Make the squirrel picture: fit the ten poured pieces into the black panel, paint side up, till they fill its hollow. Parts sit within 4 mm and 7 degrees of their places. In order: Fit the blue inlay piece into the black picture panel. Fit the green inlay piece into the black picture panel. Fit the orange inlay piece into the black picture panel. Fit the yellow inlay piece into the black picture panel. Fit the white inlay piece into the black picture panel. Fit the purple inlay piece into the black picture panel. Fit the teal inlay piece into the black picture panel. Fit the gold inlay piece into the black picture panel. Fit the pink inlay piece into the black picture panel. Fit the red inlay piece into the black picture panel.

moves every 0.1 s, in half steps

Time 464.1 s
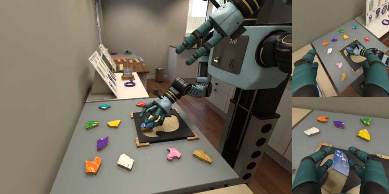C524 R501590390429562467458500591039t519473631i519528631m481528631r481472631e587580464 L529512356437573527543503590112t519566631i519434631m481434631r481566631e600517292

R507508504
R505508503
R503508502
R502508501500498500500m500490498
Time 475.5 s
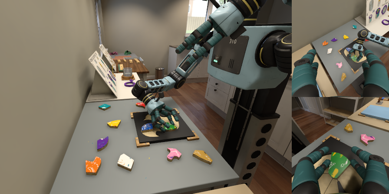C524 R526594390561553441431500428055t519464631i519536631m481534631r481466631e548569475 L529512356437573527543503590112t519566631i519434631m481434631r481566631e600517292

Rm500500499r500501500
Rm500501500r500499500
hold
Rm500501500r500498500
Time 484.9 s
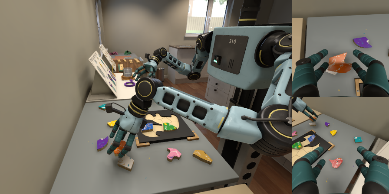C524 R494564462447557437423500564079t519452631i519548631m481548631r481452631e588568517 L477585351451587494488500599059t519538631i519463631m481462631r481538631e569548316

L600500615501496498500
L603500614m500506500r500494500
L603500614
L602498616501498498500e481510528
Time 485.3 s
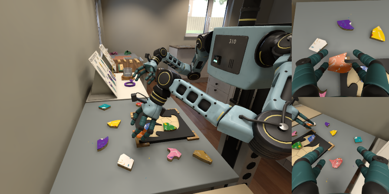C524 R494564462447557437423500564079t519452631i519548631m481548631r481452631e588568517 L494585370451587493486500599059t519538631i519463631m481462631r481538631e571553318

L602498616501496498500e462488526
L600498615e442466529
L601500613e430458538
L601502613501498498500m500507500r500493500e421454556
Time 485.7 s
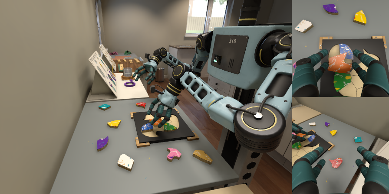C524 R494564462447557437423500564079t519452631i519548631m481548631r481452631e588568517 L511585390451587492484500599059t519538631i519463631m481462631r481538631e563550323

L602504612e419452573
L594506602501496498500e423450585
L583512589e434454587
L560524564e453462570
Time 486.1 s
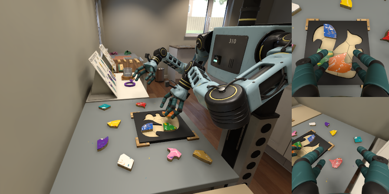C524 R494564462447557437423500564079t519452631i519548631m481548631r481452631e588568517 L527586408451587492482499598059t519538631i519463631m481462631r481538631e550542337

L541532542e469472549
L521526519m500507500e485484526
hold
Lm500508500r500492500
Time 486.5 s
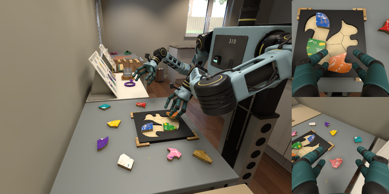C524 R494564462447557437423500564079t519452631i519548631m481548631r481452631e588568517 L532591414451587491482500598059t519538631i519463631m481462631r481538631e546538343

hold
Lr500492499
Lm500508499
hold
Lr500492499
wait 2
L503502499
L503506499498502499500r500491499e496492502
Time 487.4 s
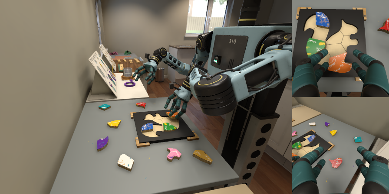C524 R494564462447557437423500564079t519452631i519548631m481548631r481452631e588568517 L532591414452587492482499598059t519538631i519463631m481462631r481538631e546538343

L503510499e494486503
L503510499e494486503
L503508499500502500500m500509499e494484503
L503504499
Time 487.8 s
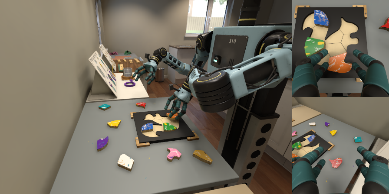C524 R494564462447557437423500564079t519452631i519548631m481548631r481452631e588568517 L532593414452587491483500599059t519538631i519463631m481462631r481538631e545536344

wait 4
Lr500491499
hold
hold
L501502498m500510499
L501504498
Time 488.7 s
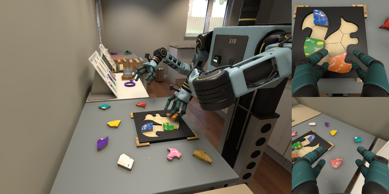C524 R494564462447557437423500564079t519452631i519548631m481548631r481452631e588568517 L532593414452587492484500599059t519538631i519463631m481462631r481538631e545535344

L501508498
L503510499
L503508499
L503506499m500510498r500490499
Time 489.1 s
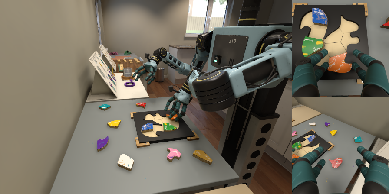C524 R494564462447557437423500564079t519452631i519548631m481548631r481452631e588568517 L532595414452587492484500599059t519538631i519463631m481462631r481538631e545536344

hold
hold
L501500498
hold
hold
Lm500511500r500490500
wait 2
L502500497500500500500t500506500i500494500m500504500r500497500
Lm500503500r500498500
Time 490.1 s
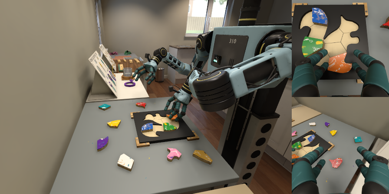C524 R494564462447557437423500564079t519452631i519548631m481548631r481452631e588568517 L532595414452587492484500599064t519541631i519460631m481462631r481538631e545536344

Lm500502500r500499500
L503498499m500501500r500499500
Lm500501500r500500501
Lm500500501r500501500
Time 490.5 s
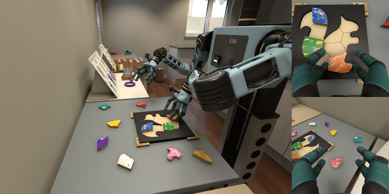C524 R494564462447557437423500564079t519452631i519548631m481548631r481452631e588568517 L532595414452587492484500599070t519543631i519457631m481461631r481540632e545536344

Lm500499500r500501500
Lm500498500r500502500
Lm500497500r500503500
Lm500497500
hold
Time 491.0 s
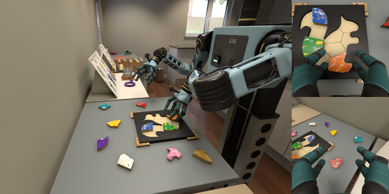C524 R494564462447557437423500564079t519452631i519548631m481548631r481452631e588568517 L532595414452587492484500599070t519543631i519457631m481458632r481542631e545536344

L501496498t500505500i500495500m500494500r500506500
L501478498e493480500
L499458497e486456501
L482446494e485448494
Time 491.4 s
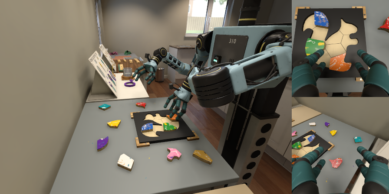C524 R494564462447557437423500564079t519452631i519548631m481548631r481452631e588568517 L532590414452587492484500599079t519548631i519453631m481453632r481547632e544533344

L461448491501500503500
L426464485500502504500
L396478480
L376492475499502506500
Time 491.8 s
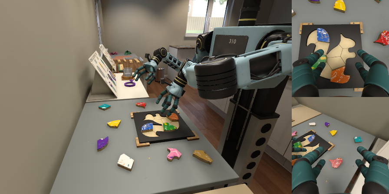C524 R494564462447557437423500564079t519452631i519548631m481548631r481452631e588568517 L518585412451587492484500599080t519548631i519452631m481453632r481548632e543526341

L370496474499502506500
L370498474500504507500
L370498474500504507500
L370498474499504509500
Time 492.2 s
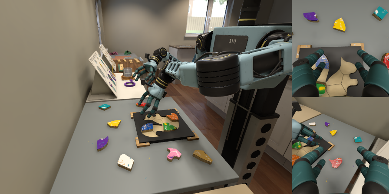C524 R494564462447557437423500564079t519452631i519548631m481548631r481452631e588568517 L495584408448585492486500599080t519548631i519452631m481453632r481548632e543523339

L368498473499504509500
L368498473499504509500
L372500475499504509500
L382506476
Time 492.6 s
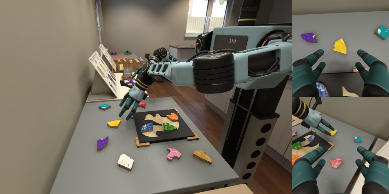C524 R494564462447557437423500564079t519452631i519548631m481548631r481452631e588568517 L472585404445583493488501599080t519548631i519452631m481453632r481548632e542523343

L399514479500502507500
L428526484500502507500
L459534490
L485528494
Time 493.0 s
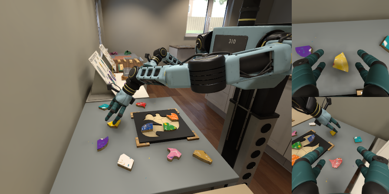C524 R494564462447557437423500564079t519452631i519548631m481548631r481452631e588568517 L460589401443582493489500599080t519548631i519452631m481453632r481548632e541525349

hold
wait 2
L503500499
hold
hold
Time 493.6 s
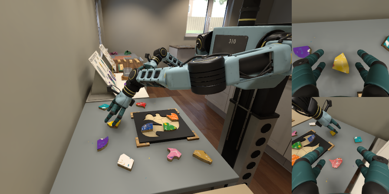C524 R494564462447557437423500564079t519452631i519548631m481548631r481452631e588568517 L460590401442581493489500599080t519548631i519452631m481453632r481548632e541526349

L503510499t500489500i500511500m500510500r500489500
L503522499
L502532501502502501500t500489500i500511500m500510500r500490500
L503532499t500489500i500511500m500511500r500489500
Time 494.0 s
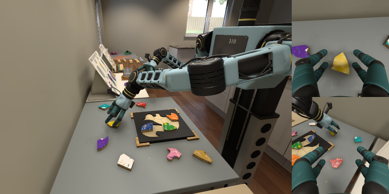C524 R494564462447557437423500564079t519452631i519548631m481548631r481452631e588568517 L460593401442581494489500599059t519538631i519462631m481461632r481538632e542528350

L503528499t500498499i500504499m500503499r500496499
L504520500500500500500t500489498i500518497m500517497r500482497
L503510499t500497499i500503499m500504499r500497499
L503504499t500488498i500516496m500517496r500483496
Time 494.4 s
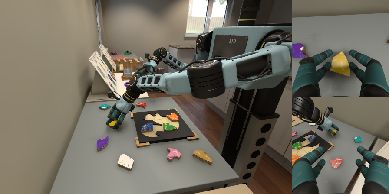C524 R494564462447557437423500564079t519452631i519548631m481548631r481452631e588568517 L460597401442581494489500599037t519528630i519475630m481469631r481530631e542530351

Lt500483495i500524491m500530490r500471490
Lt500502501i500496501m500502500r500499500
Li500487504m500502501r500499501
Lt500511503
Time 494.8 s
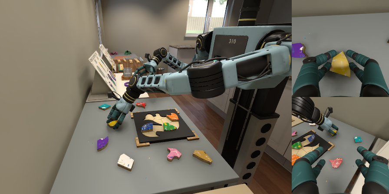C524 R494564462447557437423500564079t519452631i519548631m481548631r481452631e588568517 L460597401442581494489500599029t519524630i519479629m481469631r481531631e542530351

hold
Lm500505500r500497500
Lr500496500
L503496499t500502500i500498500m500504499r500497499
L503484499
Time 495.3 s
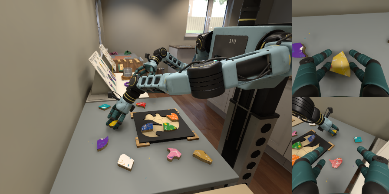C524 R494564462447557437423500564079t519452631i519548631m481548631r481452631e588568517 L460598402442581494490500599041t519529631i519471631m481469632r481531632e542530351

L504466498m500504499
L511444497500508500500
L521434496500518500500
L539444497500536500500m500504499
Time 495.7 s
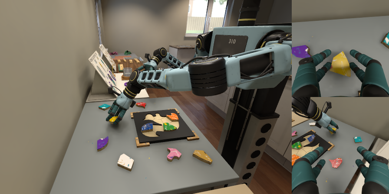C524 R494564462447557437423500564079t519452631i519548631m481548631r481452631e588568517 L461590402442581496494500600044t519530631i519470631m481469631r481531631e542526347

L557462498500550500500
L570480499500560500500r500496499
L575492497500564500500
L577498498501566498500r500495499
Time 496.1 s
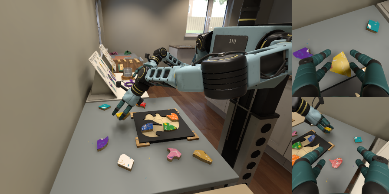C524 R494564462447557437423500564079t519452631i519548631m481548631r481452631e588568517 L471585402443581515525500597044t519530631i519470631m481470631r481531631e546523333

L574498499501568498500
L576500500501568498500r500495500
L575500497500566500500e534484446
L577500498503566499500m500505500r500495500e532482452
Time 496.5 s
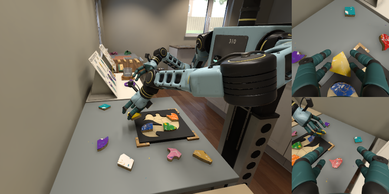C524 R494564462447557437423500564079t519452631i519548631m481548631r481452631e588568517 L484585402453581535561501580044t519530631i519470631m481469631r481531631e552521322

L577498498501566498500
L577498498501568498500
L577500498501568498500m500505499r500495499
L577500498501568498500r500494499
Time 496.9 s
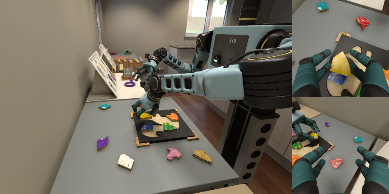C524 R494564462447557437423500564079t519452631i519548631m481548631r481452631e588568517 L498585402470581550586500550044t519530631i519470631m481469631r481531631e557518315

L577500498501566498500
L579500499500566500500
L578500496500568500500
L578498496501568498500m500506499
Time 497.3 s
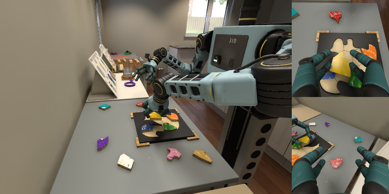C524 R494564462447557437423500564079t519452631i519548631m481548631r481452631e588568517 L511585402491581557599501514044t519530631i519470631m481469631r481531631e560520311

L578500496501568498500
L578500496501568498500
L578504496501566498500
L572508495501562498500
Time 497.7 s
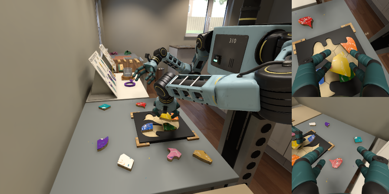C524 R494564462447557437423500564079t519452631i519548631m481548631r481452631e588568517 L525586401514581557597501475044t519530631i519470631m481469631r481531631e561523311

L565514496501554498500e490504510
L548524497500542500500r500494498e489508512
L533530498500528500500
L517524498
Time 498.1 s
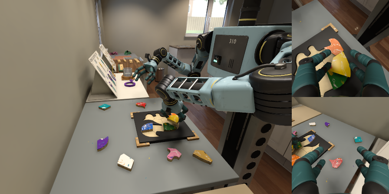C524 R494564462447557437423500564079t519452631i519548631m481548631r481452631e588568517 L534589401529581551586501450044t519530631i519470631m481469631r481530631e560524312

Lr500494499
L504504498500502500500
L503500499m500507499
hold
